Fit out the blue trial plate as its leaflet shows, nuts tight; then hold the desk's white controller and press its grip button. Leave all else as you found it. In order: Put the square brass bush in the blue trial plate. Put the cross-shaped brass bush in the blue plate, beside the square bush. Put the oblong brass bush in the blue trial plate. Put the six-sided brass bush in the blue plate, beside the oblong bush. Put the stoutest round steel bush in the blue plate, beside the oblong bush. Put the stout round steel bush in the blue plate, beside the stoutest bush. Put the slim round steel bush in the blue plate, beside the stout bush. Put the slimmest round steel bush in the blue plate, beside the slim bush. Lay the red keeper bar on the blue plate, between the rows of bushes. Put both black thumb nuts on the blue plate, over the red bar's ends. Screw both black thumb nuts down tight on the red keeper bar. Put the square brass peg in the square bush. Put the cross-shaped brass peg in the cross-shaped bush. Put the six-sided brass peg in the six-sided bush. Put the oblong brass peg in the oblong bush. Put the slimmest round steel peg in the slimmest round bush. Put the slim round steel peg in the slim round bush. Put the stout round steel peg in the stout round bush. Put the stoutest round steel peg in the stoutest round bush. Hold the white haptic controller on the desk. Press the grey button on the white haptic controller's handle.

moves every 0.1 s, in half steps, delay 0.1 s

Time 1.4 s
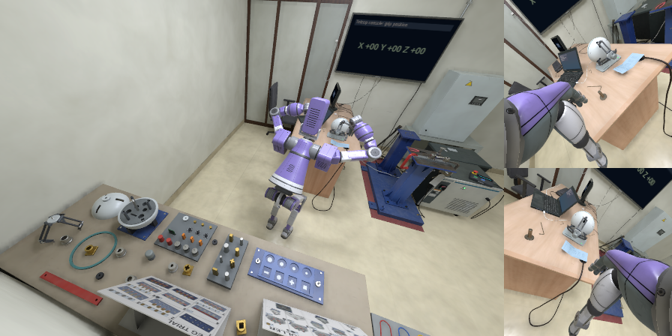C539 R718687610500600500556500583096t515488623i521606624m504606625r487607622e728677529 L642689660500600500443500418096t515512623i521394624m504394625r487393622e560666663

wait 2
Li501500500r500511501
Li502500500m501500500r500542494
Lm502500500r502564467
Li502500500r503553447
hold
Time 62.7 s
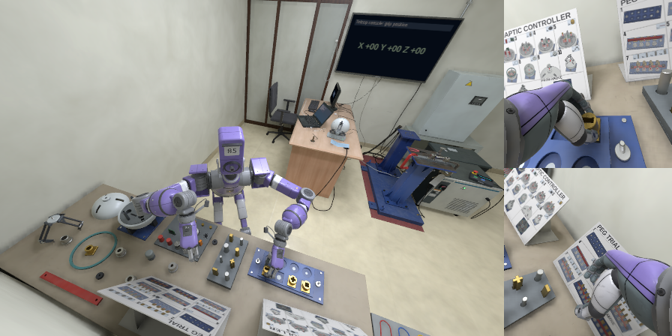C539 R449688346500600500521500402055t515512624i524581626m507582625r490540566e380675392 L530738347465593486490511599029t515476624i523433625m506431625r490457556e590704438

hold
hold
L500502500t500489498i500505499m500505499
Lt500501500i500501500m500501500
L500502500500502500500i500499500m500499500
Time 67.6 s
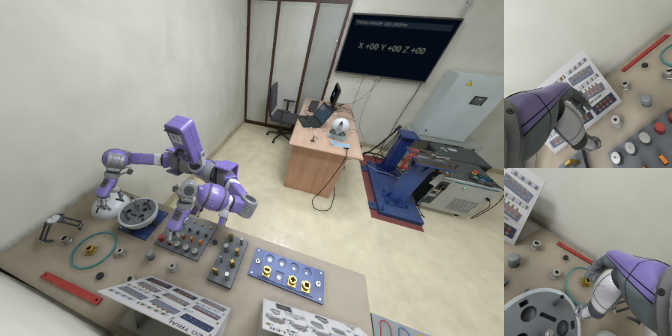C539 R325688404500600500458500409055t515512624i524581626m507582625r490540566e298675482 L416688363500600501542500591054t515488625i524419625m506419626r490460566e493676393

B522465459
B520468462
B517472467
B514477473
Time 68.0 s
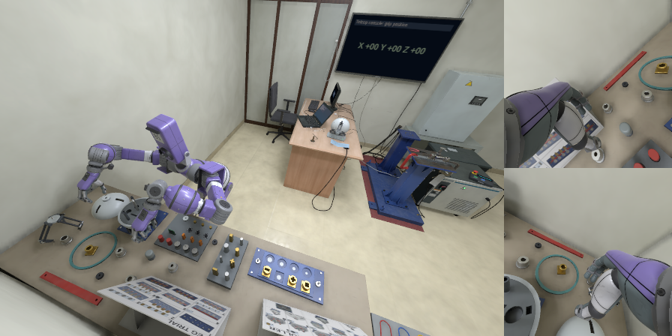C539 R298688414500600500448500415055t515512624i524581626m507582625r490540566e281675495 L385688363500600501552499586054t515488625i524419625m506419626r490460566e464676384

B511483479
B508488486
B504494494
hold
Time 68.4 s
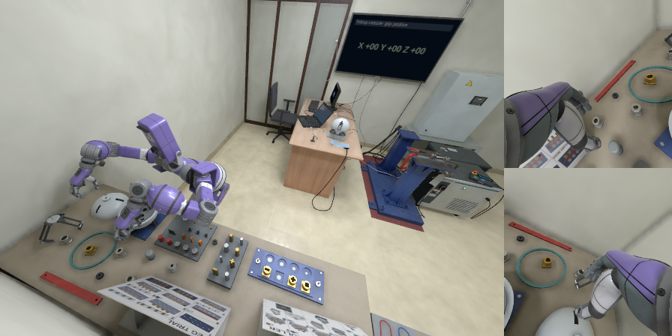C539 R288688419500600500444500417055t515512624i524581626m507582625r490540566e274675500 L372688364500600500555500583054t515488625i524419625m506419626r490460566e452676382

hold
hold
hold
hold
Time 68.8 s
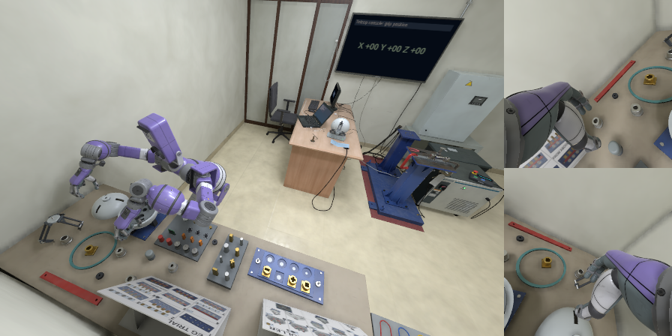C539 R289688419500600500445500417055t515512624i524581626m507582625r490540566e274675500 L373688364500600500555500583054t515488625i524419625m506419626r490460566e453676382

hold
hold
L479508501500502500500
L456516503500504500500
L429528504500508500500
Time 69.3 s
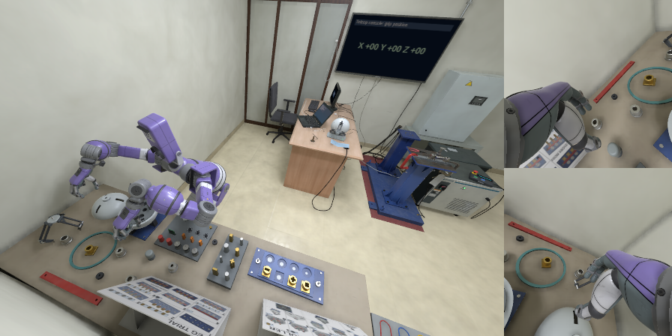C539 R289688419500600500444500417055t515512624i524581626m507582625r490540566e274675500 L367690365500600500557500582055t515488625i524419625m506419626r490460566e450676381

L412534503500508500500
L400540505500510500500
L394540506500510500500e420508490
L394540506499512502500e419506495
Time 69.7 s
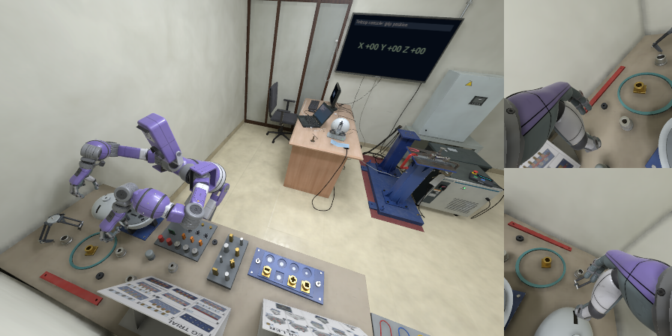C539 R289688419500600500444500417055t515512624i524581626m507582625r490540566e274675500 L350697365501600501562499579054t515488625i524419625m506419626r490460566e434678378

L395540504499510502500e419506500
L392542504499510502500
L392542504499510502500
L394540506499512502500
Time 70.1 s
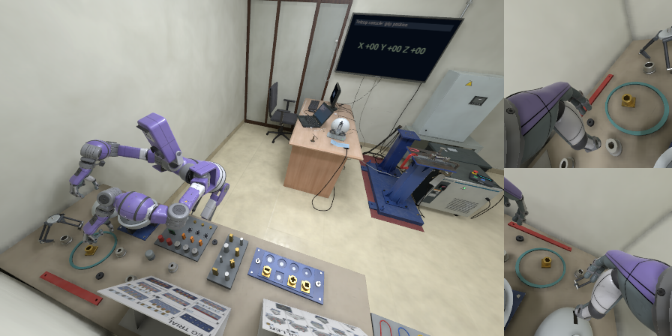C539 R289688419500600500444500417055t515512624i524581626m507582625r490540566e274675500 L328705366501600501567499574054t515488625i524419625m506419626r490460566e416680379

L395540504499512502500
L392542504499510502500
L400544505499510502500
L415554505499508502500
